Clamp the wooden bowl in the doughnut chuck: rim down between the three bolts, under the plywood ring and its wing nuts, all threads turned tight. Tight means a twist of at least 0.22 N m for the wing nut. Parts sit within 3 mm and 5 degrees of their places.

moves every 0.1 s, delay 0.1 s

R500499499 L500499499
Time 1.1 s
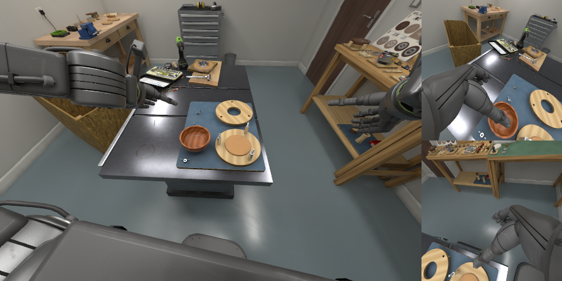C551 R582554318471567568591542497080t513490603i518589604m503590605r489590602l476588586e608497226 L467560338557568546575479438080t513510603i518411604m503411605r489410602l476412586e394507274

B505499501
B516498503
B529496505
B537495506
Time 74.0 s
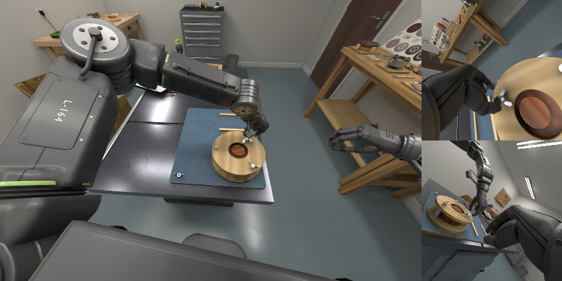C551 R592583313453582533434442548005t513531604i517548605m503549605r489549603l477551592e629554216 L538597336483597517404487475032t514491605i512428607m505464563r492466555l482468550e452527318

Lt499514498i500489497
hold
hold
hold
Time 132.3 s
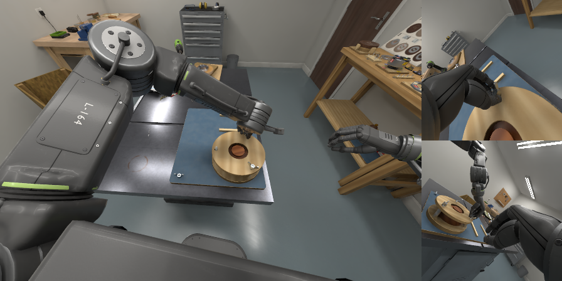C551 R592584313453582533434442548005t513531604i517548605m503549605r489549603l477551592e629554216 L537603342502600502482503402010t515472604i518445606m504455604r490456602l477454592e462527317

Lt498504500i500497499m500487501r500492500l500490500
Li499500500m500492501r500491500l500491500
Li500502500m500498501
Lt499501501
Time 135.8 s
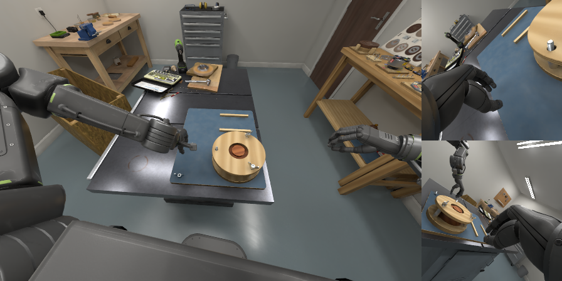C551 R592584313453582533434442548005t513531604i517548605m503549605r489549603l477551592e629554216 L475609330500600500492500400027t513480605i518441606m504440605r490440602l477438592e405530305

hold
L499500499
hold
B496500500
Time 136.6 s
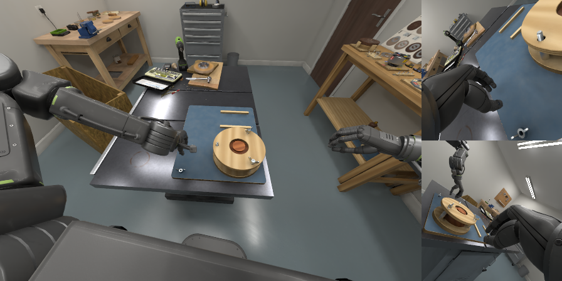C551 R592584312453582533434442548005t513531604i517548605m503549605r489549603l477551592e629554214 L474610329500600500492500400027t513480605i518441606m504440605r490440602l477438592e405530303

B464500499
B480500500
hold
hold
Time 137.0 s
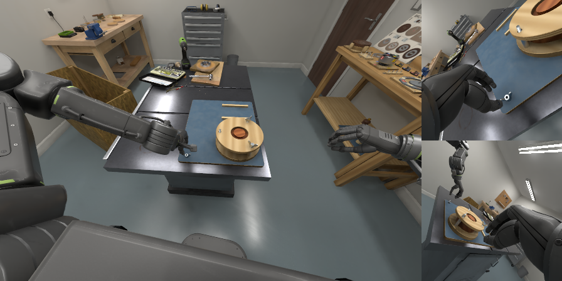C551 R593583314453582534434442548005t513531604i517548605m503549605r489549603l477551592e630554219 L475610331500600500492500400027t513480605i518441606m504440605r490440602l477438592e406530307

hold
hold
hold
hold
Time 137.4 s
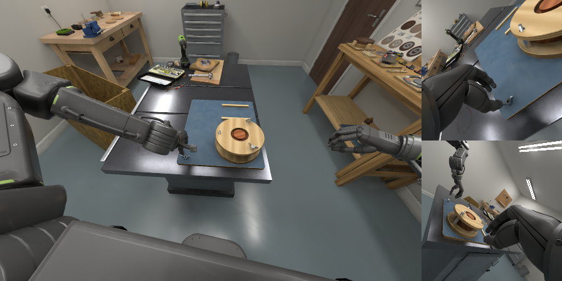C551 R592584313453582533434442548005t513531604i517548605m503549605r489549603l477551592e629554216 L475610330500600500492500400027t513480605i518441606m504440605r490440602l477438592e405530305

hold
hold
hold
hold
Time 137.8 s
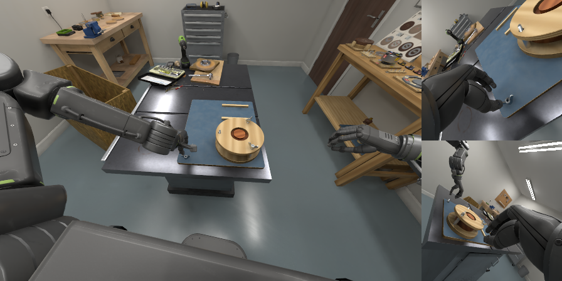C551 R593584313453582533434442548005t513531604i517548605m503549605r489549603l477551592e629554216 L475610330500600500492500400027t513480605i518441606m504440605r490440602l477438592e405530305

hold
L499510498
L500520499
L500529499e504523510
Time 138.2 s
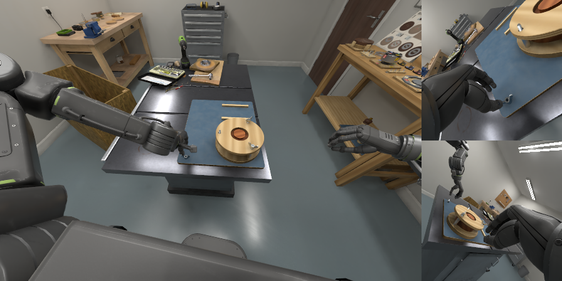C551 R593584313453582533434442548005t513531604i517548605m503549605r489549603l477551592e629554217 L475613330500600500492500400027t513480605i518441606m504440605r490440602l477438592e406532306

L500530499m500501500r500501500l500501500e502528509
L500527498
L499521498
L499513499
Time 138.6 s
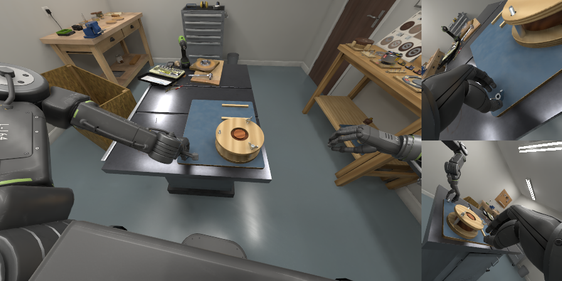C551 R593584313453582533434442548005t513531604i517548605m503549605r489549603l477551592e629554216 L475622330500600500492500400027t513480605i518441606m504441605r490441602l477439592e407540309

L499506499
hold
Lt500496500i500504500m500503500r500502500l500503500
Lt500494500i500506500m500505500r500505500l500505500
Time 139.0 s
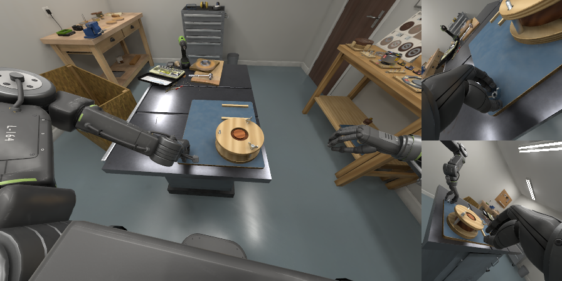C551 R593584313453582533434442548005t513531604i517548605m503549605r489549603l477551592e629554217 L475623330500600500492500400026t513480605i518441606m504442605r490441602l477440592e407541309

Lm500505500l500505500
Lt500492499i500508499m500506500r500505500l500505500
Lt500491499i500507500m500505500r500505500l500505500
Li500506500m500505500r500505500l500505500
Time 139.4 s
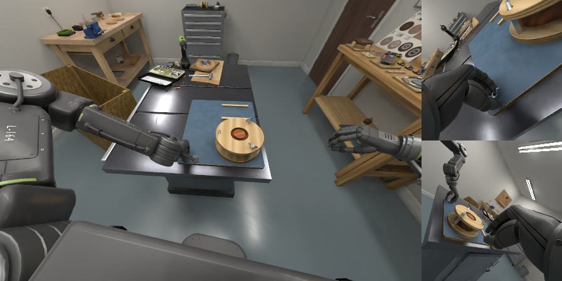C551 R593584314453582533434442548005t513531604i517548605m503549605r489549603l477551592e629554217 L475623330500600499492499400017t512478605i518449606m504449606r490448602l477447592e407541310

Lt500491499r500505500l500504500
L499502501501501500500t501490498i499504499m500502499r500503500
Lt502480494i499508497m500504498
Lt503472490i499511495m500506497
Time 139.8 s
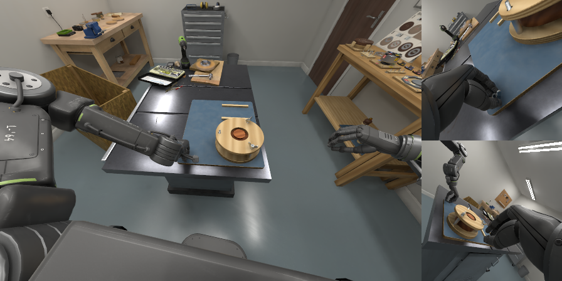C551 R593584314453582533434442548005t513531604i517548605m503549605r489549603l477551592e629554217 L475623330500600500491499400009t512475605i517454605m504453605r490452602l477450592e407541310

Lt502479493i500508497r500506500l500506500
Lt502480493i500509497
Li499508497
Lt502481493r500503499
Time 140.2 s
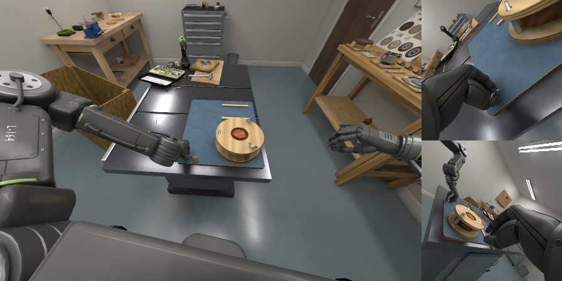C551 R593584314453582533434442548005t513531604i517548605m503549605r489549603l477551592e629554217 L475623330500600500491500400006t512473605i518456605m504453605r489456603l476456592e407541309

Lt502483494i499506497
L499493502t501485495i500505498m500504498
L499480503
L501461507t500488496
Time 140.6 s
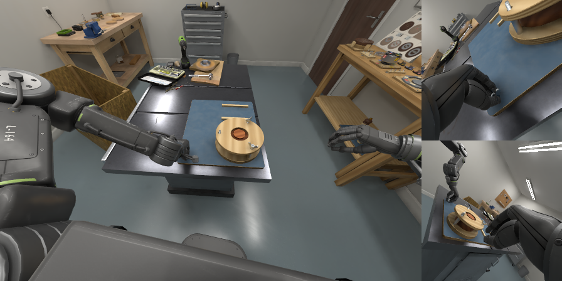C551 R593584313453582533434442548005t513531604i517548605m503549605r489549603l477551592e629554217 L475621330500600500491500400006t513473605i518454605m503453605r489457602l477456592e407540308

L504443512500499500500t499491497i499505498e493466487
L510434516500495500500e505459491
L517433518500489500500t499489497e519456497
L527446515500479500500t500485496i500507498e544450507
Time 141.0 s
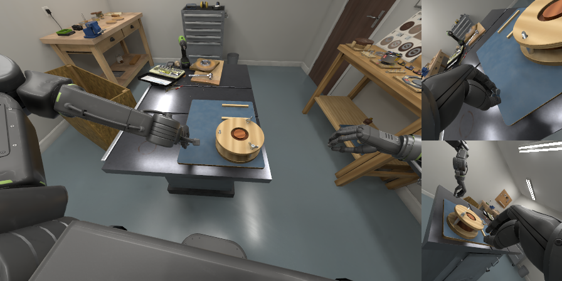C551 R593584313453582533434442548005t513531604i517548605m503549605r489549603l477551592e630554217 L478602335500600500496500400007t513473605i517454605m503453604r489457602l477456592e407528305

L536466511500468500500t500482494i500508497m501505498r501502499e572448514
L542483510500458500500i499509496e596449514
L546492513501453500500t499485495i499508496e609455507
L547495517501452500500t499487496i499506498m500504499e607469500
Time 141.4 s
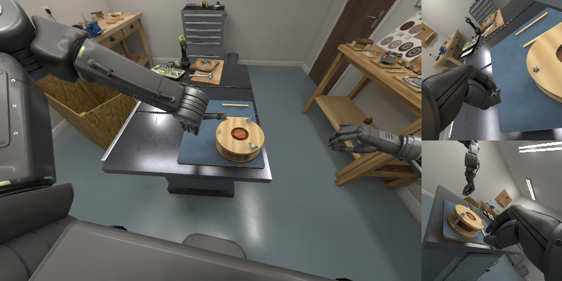C551 R592584313453582533434442548005t513531604i517548605m503549605r489549603l477551592e629554216 L491593339500600499538499407006t513472605i518455605m504452605r490457602l477456592e434511309

L546497519501455500500t499488496i499506498m500505498r500501499e598485496
L542498519501460500500e583500495
L536499517501467500500t498490497i500505498m500503499e567509496
L527504513501476499500t498491497i500504498e548514498
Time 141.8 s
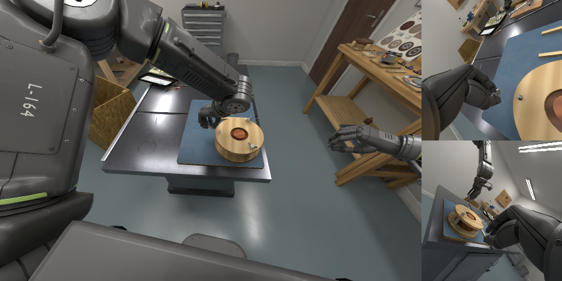C551 R592584313453582533434442548005t513531604i517548605m503549605r489549603l477551592e629554216 L505593346499600500577500436007t513473605i518454605m503452605r489457602l477456592e463508308

L516511507501485499500i500505498r500501500e530516502
L507515503t498492498m500505498r500501500e515515505
Lt499490497
Lt499489497i499506498r501502499
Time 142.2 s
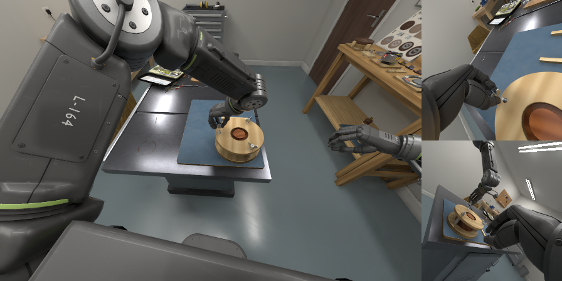C551 R592584313453582533434442548005t513531604i517548605m503549605r489549603l477551592e629554216 L509596348500600500584500446007t512473605i518455605m503453605r489456603l477456592e470513309

L499501499i499505498
Lt499490497
Li500504498m501504498
L499500499501500500500t499491497r500501499
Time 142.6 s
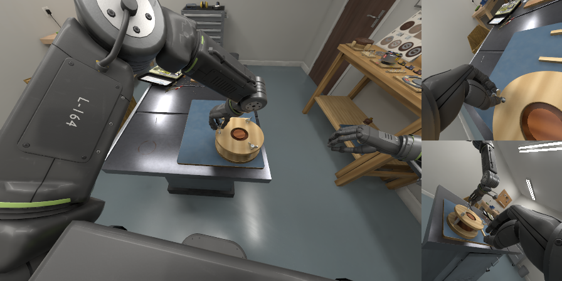C551 R592584313453582533434442548005t513531604i517548605m503549605r489549603l477551592e629554216 L510597348500600500584500446007t512473605i518455605m503453605r490456602l477456592e470513309

L499501499504500503500
L500502498508500506500t499489497e518499492
L501504497511500508500t499486496i499506498m500505498
L501505498511500507500t500484495
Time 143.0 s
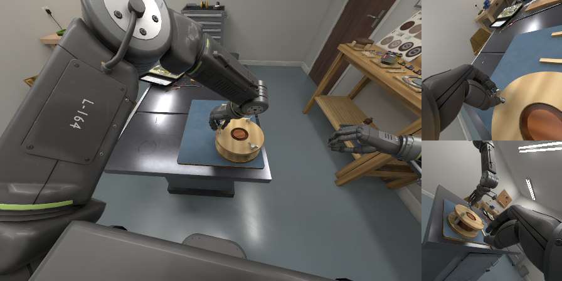C551 R592584313453582533434442548005t513531604i517548605m503549605r489549603l477551592e629554216 L510598348495600507584508446006t512473605i518455605m503453605r490456602l477456592e475513307

L500508498508500505500i499507497m501506497
L499509499t499487496i499507497
L498510499t499488497i499506498m501505498
L498508500t499488496i499505498
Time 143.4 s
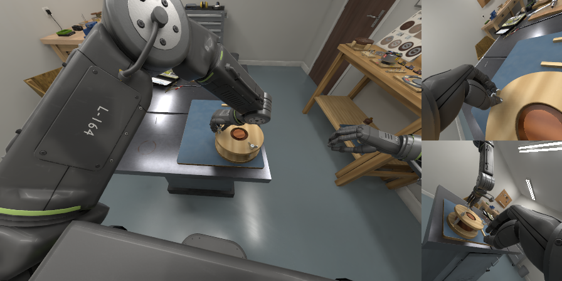C551 R592584313453582533434442548005t513531604i517548605m503549605r489549603l477551592e629554216 L510601348490599514584516447007t512473605i518455605m504453605r490456602l477456592e479515306

L499508499t499488496
L499507499t499490497i500503499m500504498
L499505499t499491497
Li500505498m500506497
